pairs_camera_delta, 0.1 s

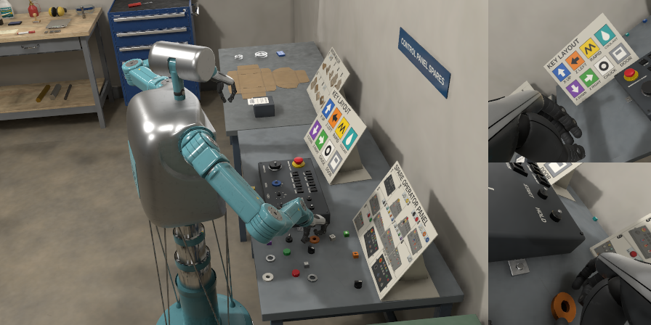R 264 285 1974, 6 85 53, 82 -34 45, 29, tips 16 16 107, 16 78 108, 6 43 74. L -75 -279 2330, 6 84 53, -95 22 -24, 8, tips 15 -35 125, 24 -58 125, 6 -59 126. Base. Camera 1304, -6 -85 -53

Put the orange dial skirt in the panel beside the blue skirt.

R: position x=+1 y=+10 z=+6 rotation rx=+0.0 ry=+0.1 rz=+0.0 grip=+1 thumb thumb_x=+0 thumb_y=-1 thumb_z=+0 index index_x=+0 index_y=+0 index_z=+0 middle middle_x=+0 middle_y=+0 middle_z=+0 | L: position x=+0 y=+0 z=+0 grip=+1 thumb thumb_x=+0 thumb_y=+1 thumb_z=+0 index index_x=+0 index_y=-1 index_z=+1 middle middle_x=+0 middle_y=+0 middle_z=+0
